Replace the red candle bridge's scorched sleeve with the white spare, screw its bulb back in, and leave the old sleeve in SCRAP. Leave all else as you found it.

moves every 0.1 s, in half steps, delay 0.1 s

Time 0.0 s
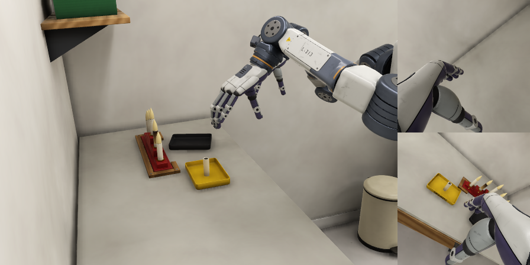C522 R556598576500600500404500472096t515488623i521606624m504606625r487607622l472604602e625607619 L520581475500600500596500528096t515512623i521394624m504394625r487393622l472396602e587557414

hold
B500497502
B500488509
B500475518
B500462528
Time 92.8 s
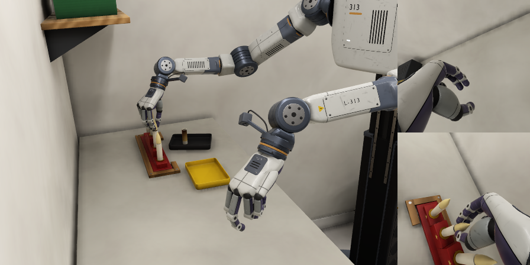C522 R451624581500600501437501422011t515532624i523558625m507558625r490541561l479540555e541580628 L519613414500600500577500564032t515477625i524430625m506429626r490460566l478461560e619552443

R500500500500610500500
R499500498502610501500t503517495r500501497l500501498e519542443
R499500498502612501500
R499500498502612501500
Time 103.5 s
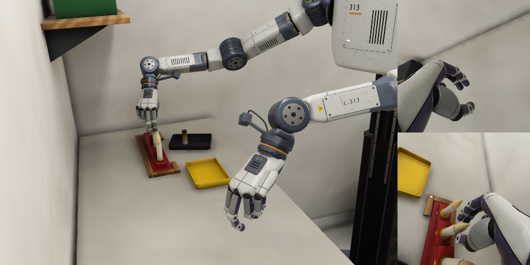C522 R451624581500600500499500400021t515529624i523565625m507565626r490540566l479539560e528568614 L519613414500600500577500564032t515477625i524430625m506429626r490460566l478461560e619552443

hold
hold
hold
R499502502t500504501i500497501m500494500
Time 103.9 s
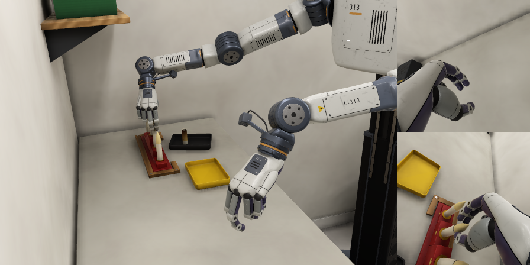C522 R451624581500600500508500400021t515528624i523565625m507565626r490540566l479539560e524562608 L519613414500600500577500564032t515477625i524430625m506429626r490460566l478461560e619552443

R501504502t500504500
Rt500505500i500496500m500494500
Rt500503499i500498499m500499499
Rt501511497i500495498m499495497r500500499l500500499
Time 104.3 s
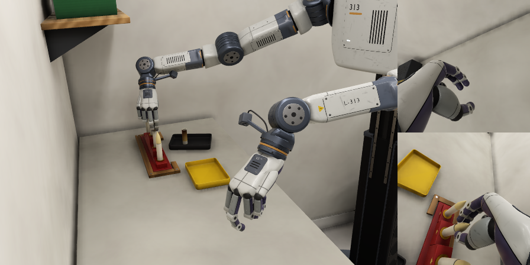C522 R451624581500600500508500400014t515531625i523561625m507560626r490540566l479539560e524562609 L519613414500600500577500564032t515477625i524430625m506429626r490460566l478461560e619552443

R500502500500504500500t502520493i499492497m499491495r500500497l500500497
R498502499500524500500t503525491i498490497m499488495
R498500499500544500500t502517495i499494498m500492497r500500497
R500500500500556500500t501517494i499494498r500500497l501501498
R500500500499562502500t501519493i499492497m500491496l501501498
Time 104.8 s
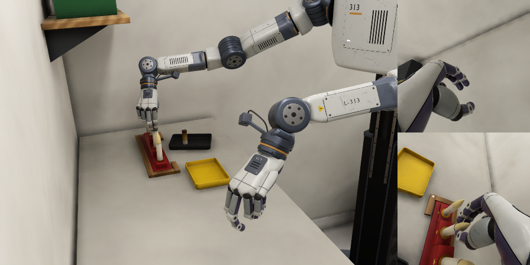C522 R451625581500600500494501400011t515533624i523559625m506559625r490540563l479539557e528568614 L519613414500600500577500564032t515477625i524430625m506429626r490460566l478461560e619552443

R501502498499580502500t501516495i499494498m499492497r500500497l501501498e563564558
R501502496500598500500t501517494m499492496r500500497l500500498e571578529
R501500498498612499500l500500498e569578506
R500500500500614500500t502520492i498492497m500490495r500501497l500500498
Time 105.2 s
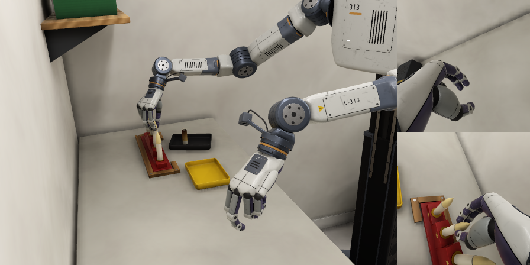C522 R452625581500600501445501416011t515533624i524559625m506559625r490540560l479540554e540581624 L519613414500600500577500564032t515477625i524430625m506429626r490460566l478461560e619552443

R499502498500616500500t503522492i498491497m500489495l500501498e543552470
R499500498502618501500
R501500498502620501500r500501499l500501499
R498500499502620501500l500501499
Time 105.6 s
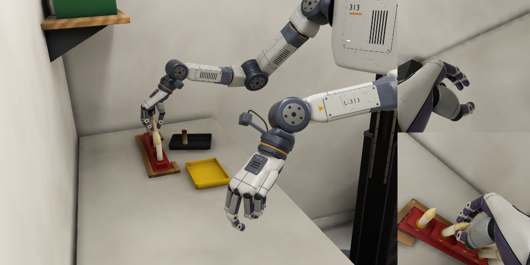C522 R452625581501600499402500480011t515534624i524559625m507559625r490541557l478541552e549592619 L519613414500600500577500564032t515477625i524430625m506429626r490460566l478461560e619552443

R498500499502622501500
R498500499502622499500r499502499
R498500499502620499500
R500500500502620499500
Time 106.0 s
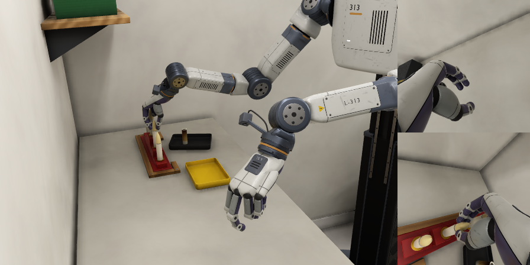C522 R451625581500600499424500565010t513534624i524558625m507560625r490542556l478542551e545592595 L519613414500600500577500564032t515477625i524430625m506429626r490460566l478461560e619552443

R500500500502612499500
R502500499501600496500t509522492m498487494
R502500499501584498500
R504498499501552498500t515521492m498485493
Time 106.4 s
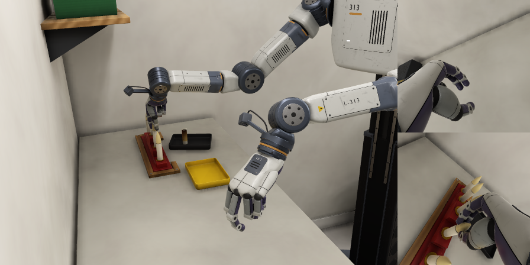C522 R451625581499600499479501598009t507535623i523556624m507561626r490543556l478542551e537581582 L519613414500600500577500564032t515477625i524430625m506429626r490460566l478461560e619552443

hold
hold
Rt514520493
R500498500500502500500t508509498i499497499m501493497
Rt500499500i500501500m501500500
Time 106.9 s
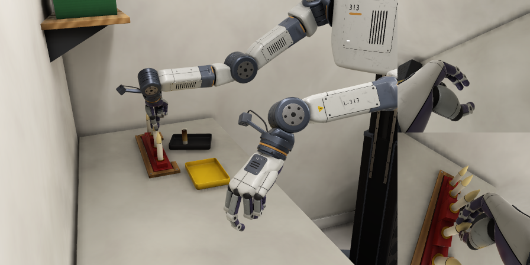C522 R451625581500600500501500600007t507536623i524556624m505561626r490543556l478542551e532573578 L519613414500600500577500564032t515477625i524430625m506429626r490460566l478461560e619552443

Rt500498500i500502500m500502500
R502496501t500496500i500504500m499504500
R502480501t503493500i500508500m499506499r500498502l500499502
R502458501t506493501i500509501m501505500r500499504l500499503
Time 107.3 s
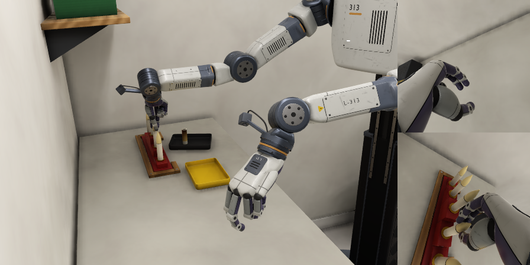C522 R451625581500600500501500600013t506533623i524559624m505564626r490543556l478542551e532572578 L519613414500600500577500564032t515477625i524430625m506429626r490460566l478461560e619552443

R502438501t507495501m501502500r500497504l501498506
R507432504499498502500t505498501i500503501r500499506l501499504
R524440512497496510500r500499503l500500503
R541456523496494515500t502500500r500500502l500500502
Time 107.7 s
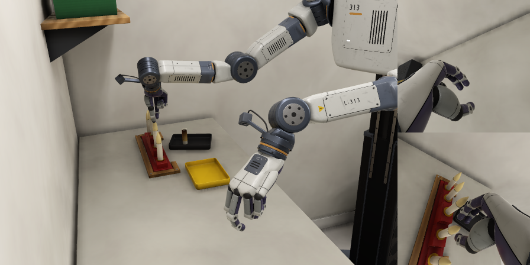C522 R452613582499600499501501600027t514526624i524568625m506568626r490540562l478540556e534576579 L519613414500600500577500564032t515477625i524430625m506429626r490460566l478461560e619552443

R558466532494492521500t501500500r500500502e566590532
R570468539493490527500m501500500e584592518
R583470545494490531500r500500502l501500501e597592517
R587472548493490533500r500500502
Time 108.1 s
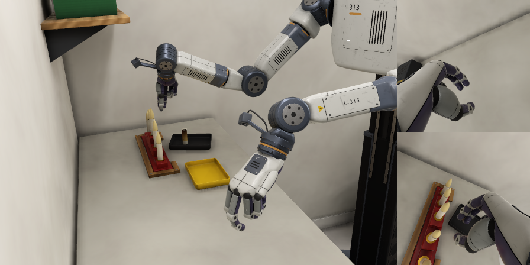C522 R461606587485599495495504600026t515526624i524567625m506568626r490540564l478540558e544589583 L519613414500600500577500564032t515477625i524430625m506429626r490460566l478461560e619552443

R583474547494490531500e589570548
R570478541495492528500l500499501e574552555
R550484530497494520500e552532545
R524490517
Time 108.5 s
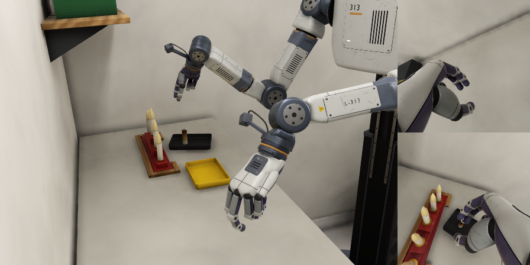C522 R477600595465593490488507599026t515526624i524567625m507568626r490540566l479540559e562603591 L519613414500600500577500564032t515477625i524430625m506429626r490460566l478461560e619552443

R507496504
hold
R499502498
hold
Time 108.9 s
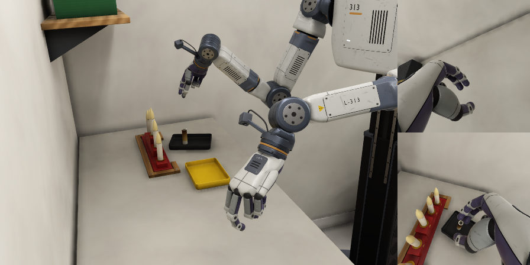C522 R480599597461591489486507599026t515526624i524567625m507568626r490540566l478539559e565605594 L519613414500600500577500564032t515477625i524430625m506429626r490460566l478461560e619552443

hold
hold
R499500502
hold
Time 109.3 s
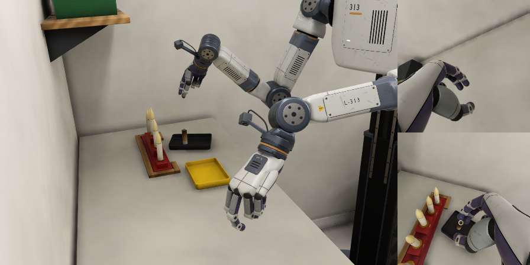C522 R480599597461591489486507599026t515526624i524567625m507568626r490540566l478539559e565605594 L519613414500600500577500564032t515477625i524430625m506429626r490460566l478461560e619552443

hold
hold
R502500501
hold
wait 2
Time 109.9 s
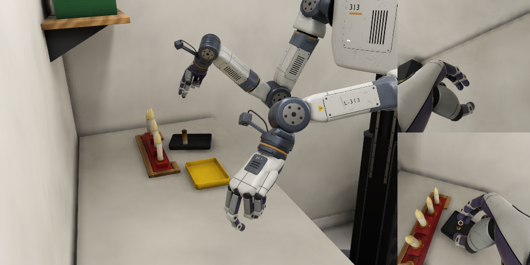C522 R480599597461591489486507599026t515526624i524567625m507568626r490540566l478539559e565605594 L519613414500600500577500564032t515477625i524430625m506429626r490460566l478461560e619552443

hold
hold
hold
hold
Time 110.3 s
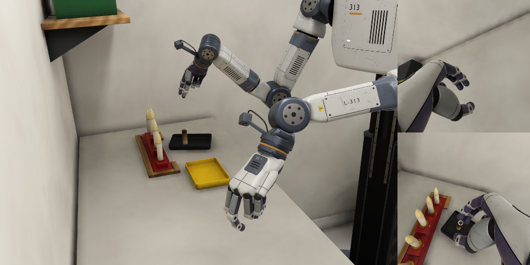C522 R480599597461591489486507599026t515526624i524567625m507568626r490540566l478539559e565605594 L519613414500600500577500564032t515477625i524430625m506429626r490460566l478461560e619552443

hold
hold
hold
hold
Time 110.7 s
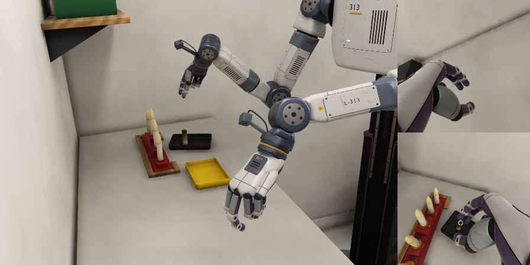C522 R480599597461591489486507599026t515526624i524567625m507568626r490540566l478539559e565605594 L519613414500600500577500564032t515477625i524430625m506429626r490460566l478461560e619552443

done
